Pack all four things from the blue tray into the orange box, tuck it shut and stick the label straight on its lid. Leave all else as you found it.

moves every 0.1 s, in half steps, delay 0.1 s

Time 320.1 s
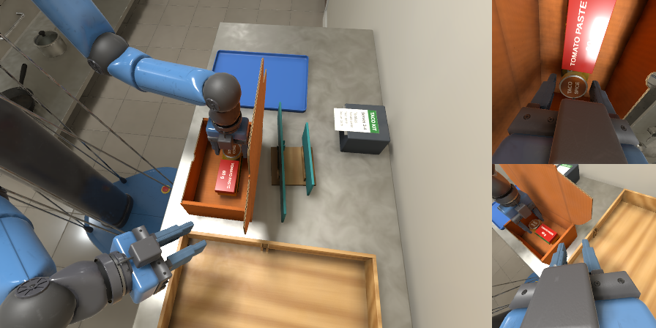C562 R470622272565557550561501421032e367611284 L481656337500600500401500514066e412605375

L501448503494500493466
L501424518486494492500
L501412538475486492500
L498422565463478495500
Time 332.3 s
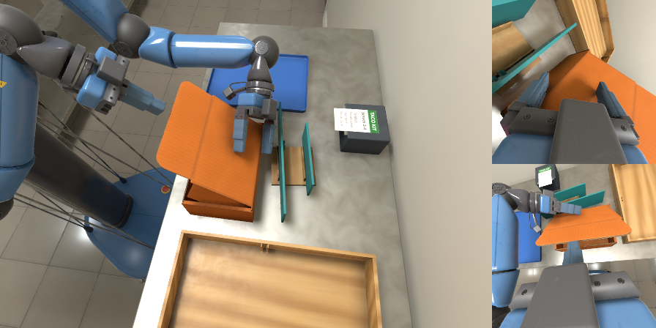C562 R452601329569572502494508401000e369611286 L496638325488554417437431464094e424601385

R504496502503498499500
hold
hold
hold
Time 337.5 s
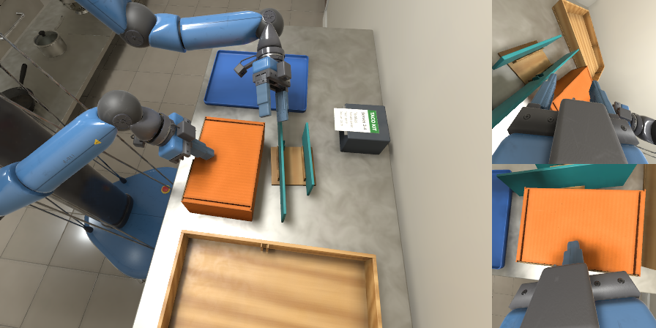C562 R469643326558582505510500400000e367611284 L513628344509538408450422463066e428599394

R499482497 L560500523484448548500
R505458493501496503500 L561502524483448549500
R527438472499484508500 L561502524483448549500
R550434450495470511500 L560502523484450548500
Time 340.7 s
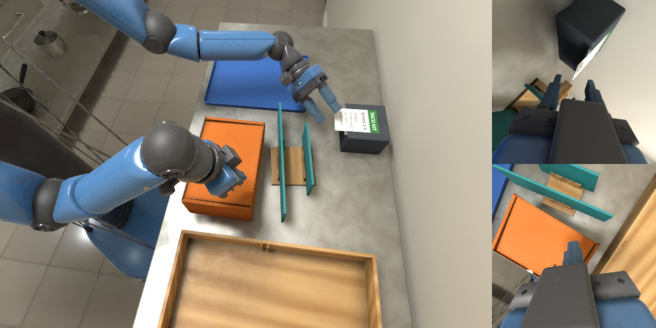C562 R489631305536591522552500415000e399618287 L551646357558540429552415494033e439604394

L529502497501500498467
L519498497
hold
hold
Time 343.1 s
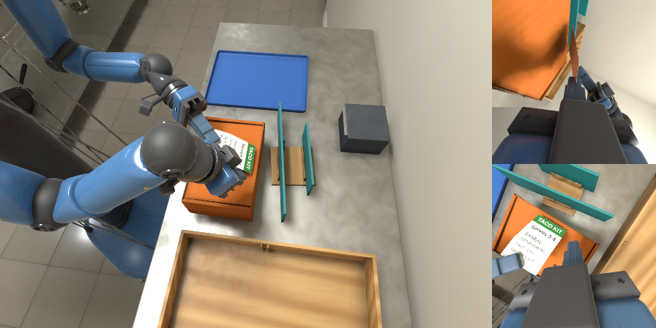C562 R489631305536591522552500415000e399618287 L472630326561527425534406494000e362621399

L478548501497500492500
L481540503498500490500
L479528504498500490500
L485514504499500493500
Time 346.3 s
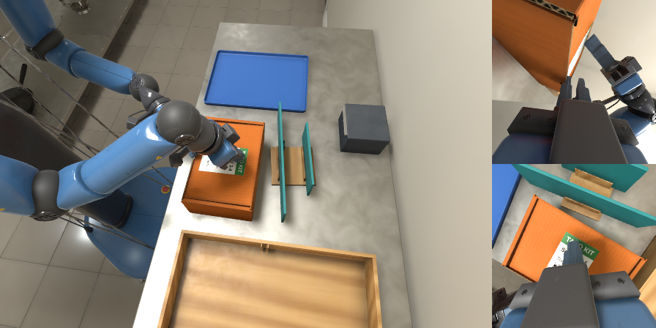C562 R485643325538590522551499414000e393620292 L461640327563519425525403496013e352617405

R460510507
R458510506
R458510506
R460512507
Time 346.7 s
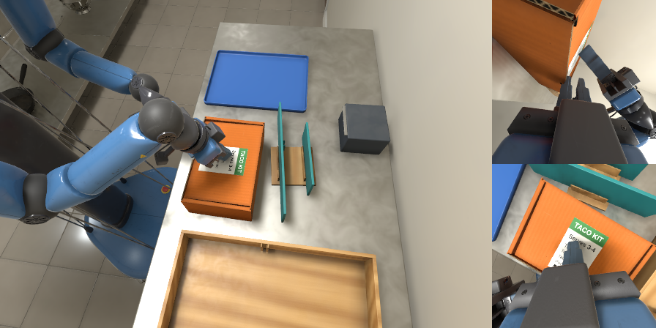C562 R478643327538590522551499414000e388621291 L461641327563519425525403496013e352617405

R461510505
R459510504
R468508504
R481508503
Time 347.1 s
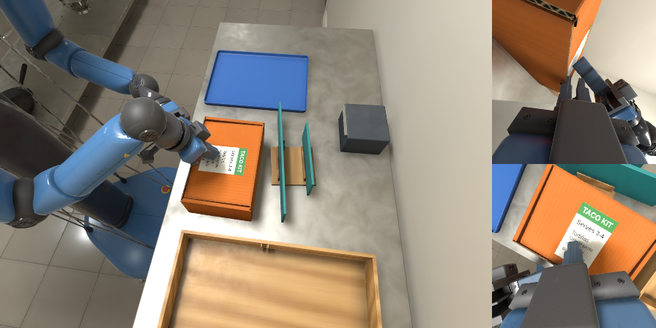C562 R470643328538590522551499414000e380623289 L461641327563519425525403496013e352617405

hold
hold
R496486500 L502490501
R494462498499500502540 L500470504502500501540
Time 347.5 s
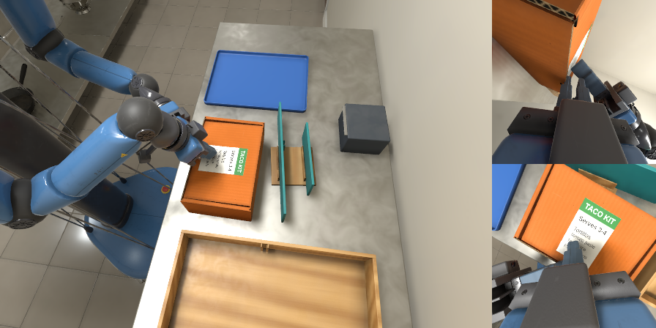C562 R469643328537590521551500414000e380623289 L460640327563520425525403496014e352617405

R494438484501502498540 L496452524502498501540
R487428464503504497540 L489446545499500502540
R477432438505508493540 L483444565500500500540
R471442420504510491540 L482446573500500500540
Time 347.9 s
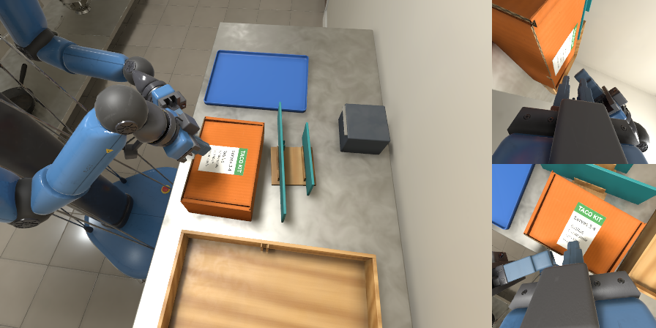C562 R468630323539589522549500413000e382622289 L459630335563520425526404496027e347616403

R470454422504508491540 L482456566500500500540
R477464436503506493540 L488464554500500500540
R487478460502506496540 L494476534498500499539
R495490481501504498540 L498490519
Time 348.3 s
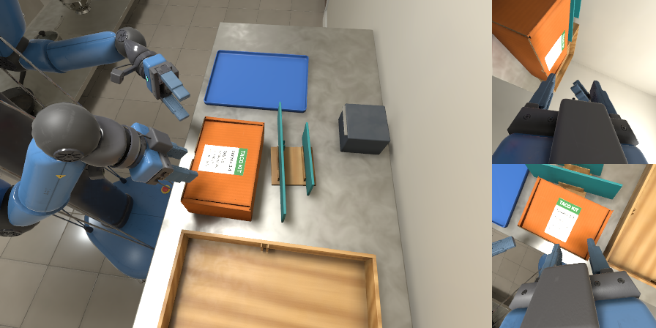C562 R462620307546586522544500410058e376623286 L456621348563520425526403495077e339613391

R499498493501500498529 L501496509
R501500498500500500500
R500500500
hold
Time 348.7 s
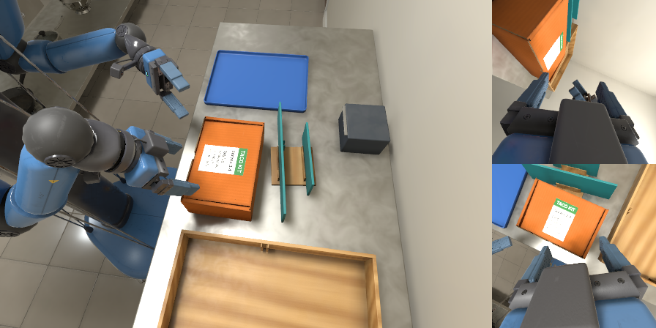C562 R461620306547586522543500410094e375623285 L456620350563520425526403496094e339613388

hold
hold
hold
hold
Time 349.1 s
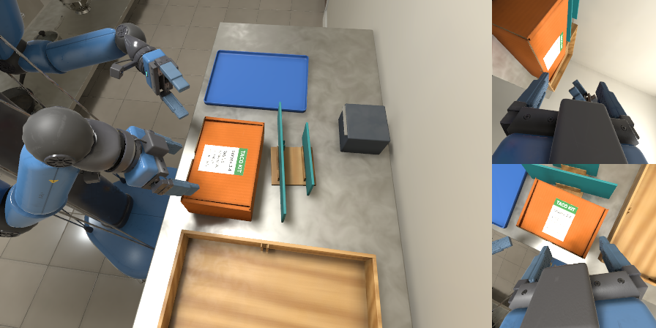C562 R461620306547586522543500410094e375623285 L456620349563520425526403496094e339613388

hold
hold
hold
hold
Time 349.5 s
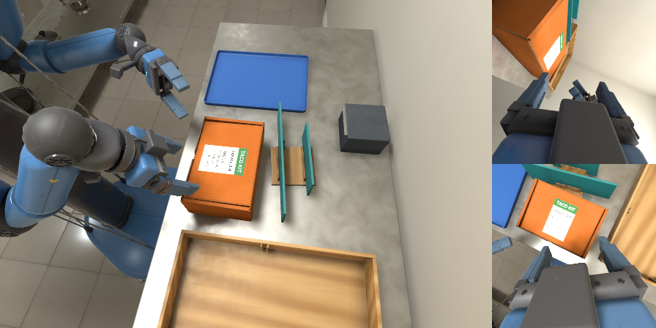C562 R461620306547586522543500410094e375623285 L456620349563520425526403496094e339613388

done
